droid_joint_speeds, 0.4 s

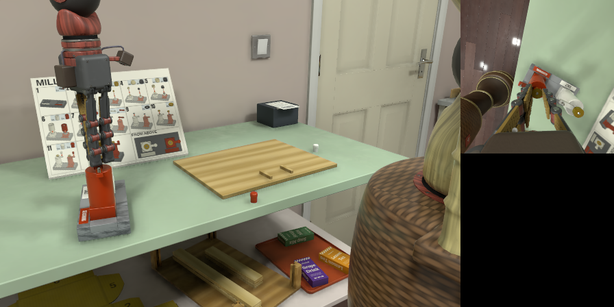R joints -40 22 29 75 0 53 -61, 531 415 1018, 0 0 -100, 98 19 0, 23. Torso joints 265. Camera -176 615 1253, 77 -55 -33, -59 -81 -2

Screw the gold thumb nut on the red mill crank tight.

[-0.01, 0.01, 0.00, 0.00, 0.00, 0.00, 2.09, 0.84, 0.000]
